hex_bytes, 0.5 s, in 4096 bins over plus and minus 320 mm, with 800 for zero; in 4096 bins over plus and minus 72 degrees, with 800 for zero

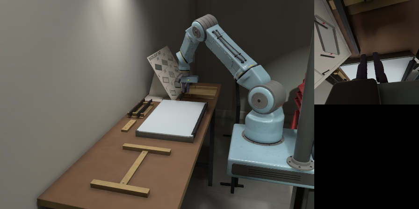R 142 509 1575, 0 100 0, 96 0 -28, 14. Base. Camera 583, -1 35 94, 100 3 0

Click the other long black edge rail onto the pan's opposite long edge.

A0C7B28397FB88380FCE3800800800
